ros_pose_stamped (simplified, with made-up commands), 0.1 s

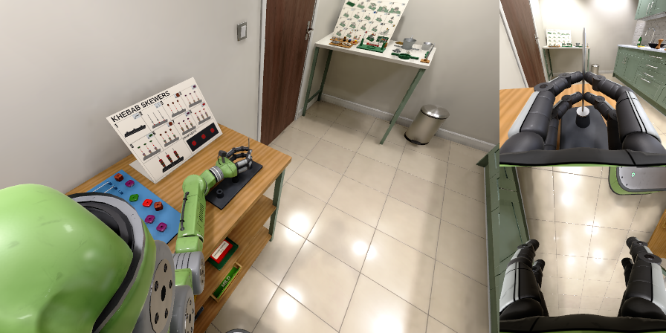R 369 -438 799, 0 0 -100, 0 100 0, 126, tips 18 -74 147, 18 74 147, -18 74 147, -18 -74 147. L 671 357 952, 95 -31 0, -31 -95 0, 0, tips 18 9 146, 18 -7 146, -18 -7 146, -18 9 146. Base. Head 29 46. Camera 104 38 1550, 61 33 -72, 48 -88 0
right_pose: {position: {x: 0.3691, y: -0.4379, z: 0.7995}, orientation: {x: 0.000, y: -1.000, z: -0.001, w: 0.001}}
right_gripper: {position: 0.1261}
right_thumb: {thumb_x: 0.0184, thumb_y: -0.0738, thumb_z: 0.1467}
right_index: {index_x: 0.0184, index_y: 0.0737, index_z: 0.1467}
right_middle: {middle_x: -0.0184, middle_y: 0.0737, middle_z: 0.1467}
right_ring: {ring_x: -0.0184, ring_y: -0.0737, ring_z: 0.1467}
left_pose: {position: {x: 0.6714, y: 0.3569, z: 0.9525}, orientation: {x: 0.697, y: -0.113, z: 0.699, w: 0.110}}
left_gripper: {position: 0.0000}
left_thumb: {thumb_x: 0.0184, thumb_y: 0.0087, thumb_z: 0.1462}
left_index: {index_x: 0.0184, index_y: -0.0073, index_z: 0.1465}
left_middle: {middle_x: -0.0184, middle_y: -0.0070, middle_z: 0.1463}
left_ring: {ring_x: -0.0184, ring_y: 0.0092, ring_z: 0.1462}
base: {forward: 0.0000, left: 0.0000, turn_left: 0.000}
head: {pan: 0.498, tilt: 0.801}

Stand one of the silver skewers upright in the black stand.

right_pose: {position: {x: 0.3691, y: -0.4380, z: 0.7994}, orientation: {x: 0.000, y: -1.000, z: 0.000, w: 0.001}}
right_index: {index_x: 0.0184, index_y: 0.0736, index_z: 0.1467}
right_middle: {middle_x: -0.0184, middle_y: 0.0736, middle_z: 0.1467}
left_pose: {position: {x: 0.6710, y: 0.3574, z: 0.9517}, orientation: {x: 0.697, y: -0.113, z: 0.699, w: 0.110}}
left_thumb: {thumb_x: 0.0184, thumb_y: 0.0097, thumb_z: 0.1462}
left_index: {index_x: 0.0184, index_y: -0.0063, index_z: 0.1465}
left_middle: {middle_x: -0.0184, middle_y: -0.0060, middle_z: 0.1463}
left_ring: {ring_x: -0.0184, ring_y: 0.0082, ring_z: 0.1462}
head: {pan: 0.496, tilt: 0.800}
